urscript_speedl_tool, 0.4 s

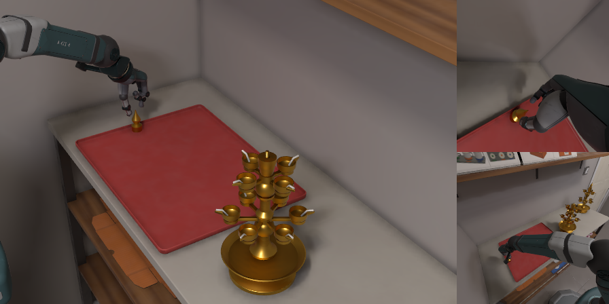R -243 855 1513, 0 100 0, 52 0 85, 22, tips 15 21 124, 15 72 125, 6 43 75. Base. Camera 930, 0 55 83, 100 0 0

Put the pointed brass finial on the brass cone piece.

speedl(in_tool([0.000, 0.000, 0.056, 0.00, 0.00, -0.01]), a=5)
rq_move(198)
set_thumb([0.000, 0.000, 0.000])
set_index([0.000, 0.000, 0.000])
set_middle([0.000, 0.000, 0.000])
set_base([0.000, 0.000, 0.000])
